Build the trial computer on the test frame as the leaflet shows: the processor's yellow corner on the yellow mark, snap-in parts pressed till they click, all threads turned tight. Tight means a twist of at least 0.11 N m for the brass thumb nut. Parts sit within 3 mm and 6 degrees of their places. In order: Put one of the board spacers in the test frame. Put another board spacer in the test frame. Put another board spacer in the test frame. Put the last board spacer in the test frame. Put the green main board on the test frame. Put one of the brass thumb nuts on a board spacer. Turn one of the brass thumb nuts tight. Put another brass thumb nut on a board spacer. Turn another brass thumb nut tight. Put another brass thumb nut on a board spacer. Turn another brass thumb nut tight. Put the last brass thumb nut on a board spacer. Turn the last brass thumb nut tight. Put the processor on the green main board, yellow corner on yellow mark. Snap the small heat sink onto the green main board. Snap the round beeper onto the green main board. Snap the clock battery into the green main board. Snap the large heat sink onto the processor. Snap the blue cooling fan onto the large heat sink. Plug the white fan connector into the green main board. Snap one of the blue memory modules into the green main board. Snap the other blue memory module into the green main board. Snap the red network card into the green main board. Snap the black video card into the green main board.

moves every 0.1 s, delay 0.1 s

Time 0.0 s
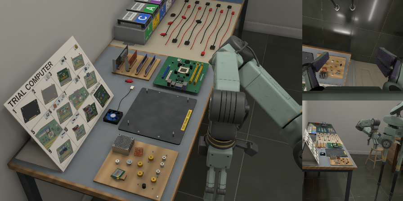C541 R537680384500600500485500401120e559643468

hold
B500499500
B502495498
B504490496
B506484495
B507480494
B508475492
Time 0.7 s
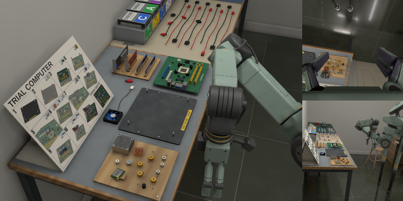C541 R536680390500600500484500401120e559643476

B510471490
B511468489
B513464488
B513461488
B514459487
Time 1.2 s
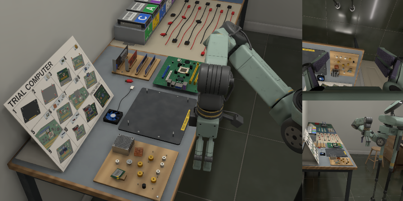C541 R533680413500600500480500402120e559643499

B515457486
B515456485
B515456485
B515455485
B515457486
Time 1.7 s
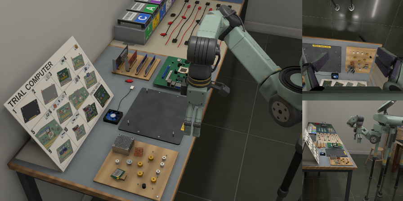C541 R530680444500600500475500403120e561643529

B515457486
B514459486
B513462487
B512464488
B511468489
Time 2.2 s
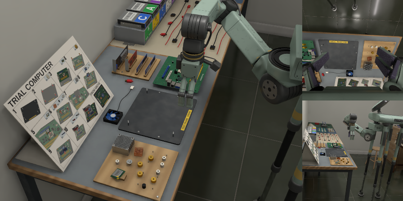C541 R529680474500600500470499405120e564643556

B510472491
B508476492
B507481494
B505487495
B503492497
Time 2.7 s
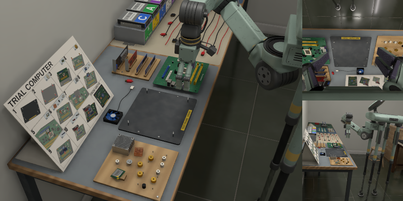C541 R529680491500600499467499406120e566643571

B501496499
hold
hold
hold
hold
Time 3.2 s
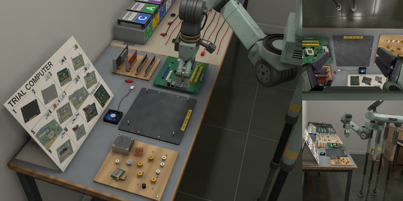C541 R529680493500600500467500406120e566643572

R496500495500504500500
R491500488500509500500
R484500478500517500500
R477500468500525500500e473489474
R472500461500530501500e461497467
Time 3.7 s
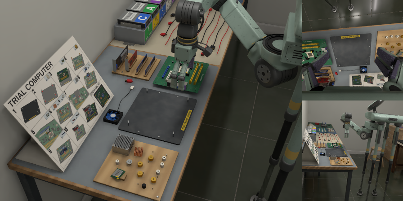C541 R524680487500600500450500413120e559638565

R468500457500533501500e459499462
R467501455500534501500e461501459
R467503455500535501500e465500457
R467509454499535501500e466507457
R468517455499535501500e471508459
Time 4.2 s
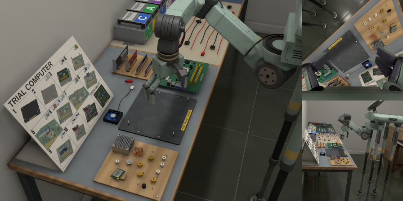C541 R507680464500600501409501458120e539639543

R467529456499535501500e472514459
R467536456500534501500e472521459
R470538459500532501500e476521460
R473536462500529501500
R480526473499521502500
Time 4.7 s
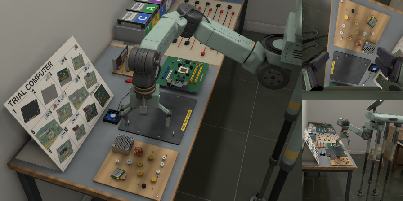C541 R490697442501600501401501517120e526647521

R487516483499513502500
R494507493499506501500
hold
hold
hold
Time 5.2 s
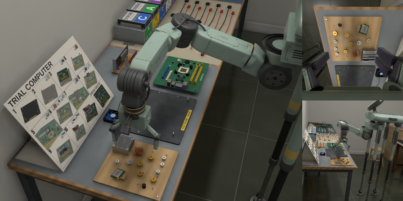C541 R486702435500600500406500534120e524649517

R505504502500501500460
R513510504500501500460
R526520507500502500460
R536528510500503500460
R541533512500504500460
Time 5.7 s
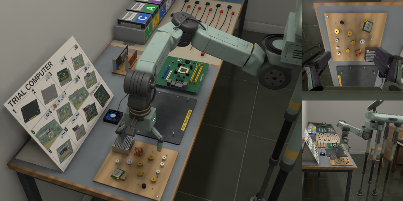C541 R494708438500600500407500536105e525650524

R537531511500503500460
R528525508500502499460
R516514504500502499460
R507506501500501499460
R502502501500500500460
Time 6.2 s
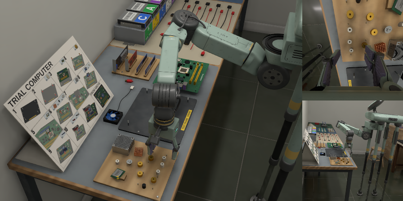C541 R508721441500600500408500540060e526652530

R500500500500500500468
R500500500
hold
R500504500
R500509500
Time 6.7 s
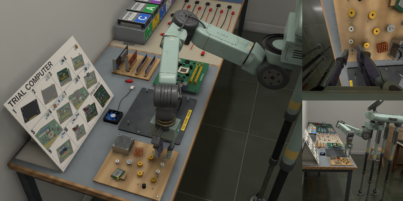C541 R508721441500600500408500540023e526653530

R500512500
R500511499
R500506499
R500502500
hold
